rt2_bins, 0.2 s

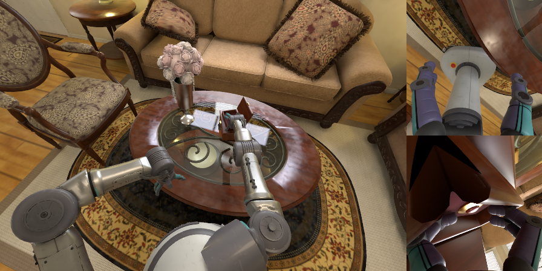R 520 -454 87, 61 -37 -70, 74 58 34, 33, tips 0 -24 84, 8 19 85, -8 21 85. L 275 -23 213, 0 0 -100, 0 -100 0, 83, tips 0 50 96, 8 -49 97, -8 -49 97. Camera 45 -33 778, 52 -27 -81, -46 -89 0

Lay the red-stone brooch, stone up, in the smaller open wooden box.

0 128 128 128 128 128 128 137 128 127 128 128 129 128 128 128 128 128 128 128 128 128 128 0 128 128 128 128 128 128 128 128 128
